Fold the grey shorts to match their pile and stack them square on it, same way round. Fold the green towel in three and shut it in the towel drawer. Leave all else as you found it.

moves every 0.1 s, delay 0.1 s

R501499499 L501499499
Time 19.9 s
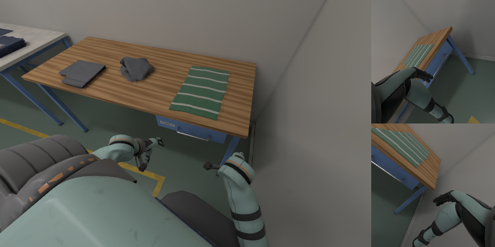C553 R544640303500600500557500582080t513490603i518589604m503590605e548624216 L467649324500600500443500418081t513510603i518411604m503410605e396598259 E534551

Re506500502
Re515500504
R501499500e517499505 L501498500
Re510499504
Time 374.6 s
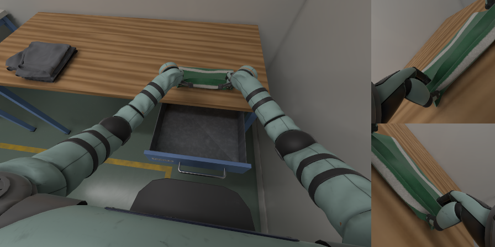C560 R554641382500599512506488599004t514535601i518552604m503552604e574594283 L495641388502599512485512402003t514464601i514449604m503450604e448598299 E508555

R500502501 L499501502i503519492m501508497
R501502500500500500500 Lt503478489i503519492
Rt503522489
R501502500 Lm500508497
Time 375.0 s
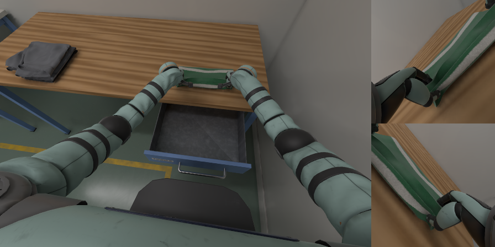C561 R554641383501599512506488599003t513535601i516551604m504552604e573594284 L495641389502599513485513402002t516465601i520450605m504450604e449598299 E508555

Lt500477488m500509496
Li495519492
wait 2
Lt500476488i495519491
R501501498 L500500499
R501498497500501500500 L500497498
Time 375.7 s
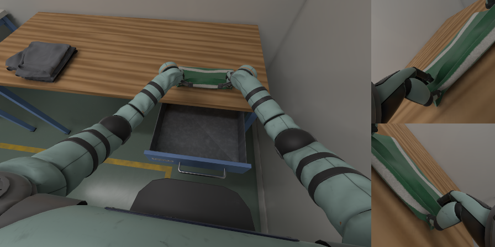C561 R554641383501599513506487599003t513536601i516552605m504552604e573594284 L495641389502599513485513402002t517465602i522451605m503451604e449598299 E508555

R501495496i501480492 L500494497t500476487m501510496
R500492495500501500500 L499491496
R500489493500501500500m500490496 L499489494i494519491
R500488491t504523488 L499488492t500475487
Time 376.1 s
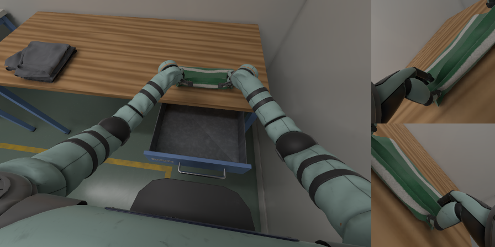C561 R554639381501599513507487599003t512536602i514551605m504552604e574595281 L495638387502599512485512402001t517465602i523451605m505451605e447599297 E508555

R499487490500501500500i502480491 L499487491
R500486489 L498486491i498521490
R500485488 L498486490501500500500
R499484486501501500500m500490496 L498484487i499522490
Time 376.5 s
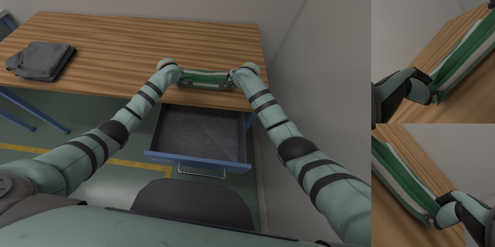C561 R554633377501599513508487599003t516535602i522551605m504551604e576598279 L494633383502599513485513402001t515464602i517449605m504452605e446601296 E508555

R498483483i494481491 L498482485
R498481482 L498482484500501500500e494504496
R498482482 L498482484m500510495
R498484483500501500500t501524487i492483492 L498484485501501500500
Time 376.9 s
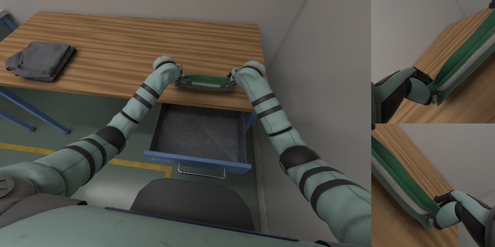C561 R553626370501599514509486599002t516535602i525549605m503550605e578602274 L493626377502599514484514402001t515464603i518449606m504451605e443604293 E508555

R498484484 L499484486
R498485484i491484493 L498485486
R499484484 L498484485
R499484484e502502496 L498484485e498501498
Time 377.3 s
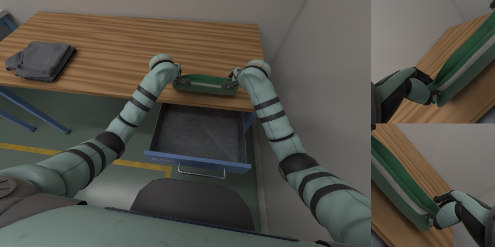C561 R552619363501599514510486599002t516535602i526548605m503551605e578605270 L493619371503599515483515403001t515464603i518450606m504452605e442606290 E508555

R498485485t501525487i491483492m501490495 L498485486e496499500
R498485485500501499500 L498485486499501500500e495499501
R498486485 L498486486e495500501
R498488485 L498488486e498501499
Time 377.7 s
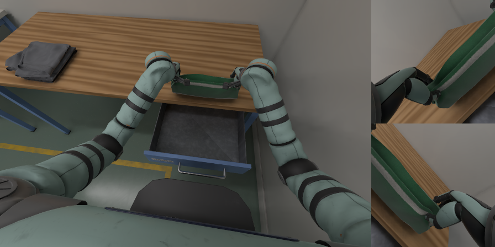C561 R551613357502599514511486598001t516535602i526548605m504551605e577607268 L492613365503599514483514403001t515464603i518450606m504452605e441607289 E508555

R498490485 L498490486500500501500
R498493485m500489495 L498493486
R498496485 L498496486
R498498485e502504493 L498498486500501500500
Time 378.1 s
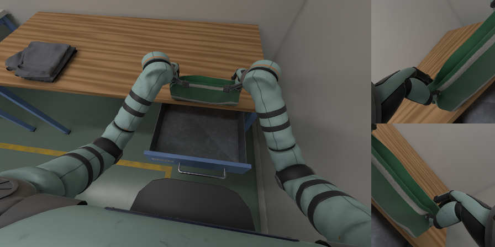C561 R550610350502599514511486598001t516536602i526548605m504551605e576609266 L491610359502599514482514403001t515464603i518450606m504452605e440608287 E508555

R498500484e506503492 L498500485
R498501484e504504491 L498501485
R498502486e501505492 L498502486
R499503489 L498503489
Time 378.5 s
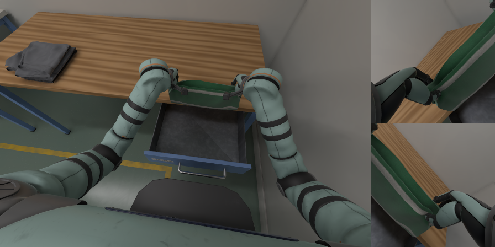C561 R549611344502599514511486598001t516535603i526548605m504551605e577611262 L490611353502599514481514403001t515464603i518450606m504452605e440611283 E508555

R499504493 L499504493
R499505496 L499505496
R500507497 L499507497
R500510497 L500510497
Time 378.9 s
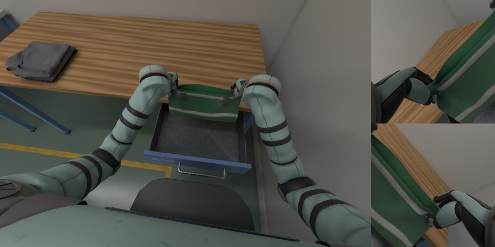C561 R549613342502599514511486598001t516535603i526548605m504551605e577613259 L490613351502599514482514403001t515464603i518450606m504452605e439613280 E508555

R500512497 L500512498
R500514498 L499514498
R500516499 L499516498e497504491
R500517498 L499517499
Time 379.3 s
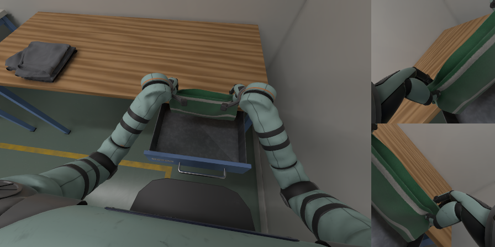C561 R549620341502599514511486598001t516535603i526548605m504551605e579614256 L490620350502599514482514403001t515464603i518450606m504452605e436614278 E508555

R500513498 L500513499
R500506499 L500506499
hold
hold
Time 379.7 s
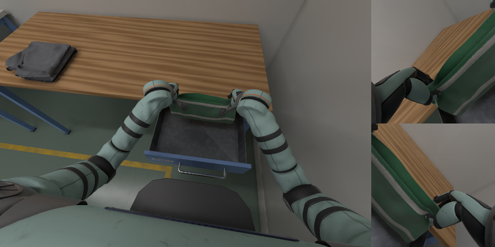C561 R549625341502599514511486598001t516535603i526548605m504551605e580615253 L490625350502599514482514403001t515464603i518450606m504452605e435615275 E508555

hold
hold
hold
R500497499 L499497498
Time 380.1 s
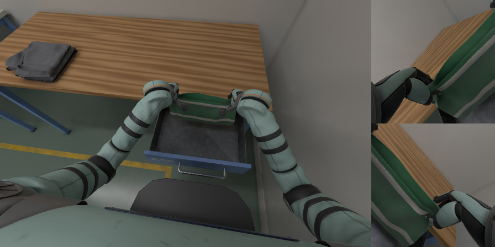C561 R549625341502599514511486598001t516535603i526548605m504551605e580615253 L490625350502599514482514403001t515464603i518450606m504452605e435615275 E508555

hold
R500497498
hold
hold
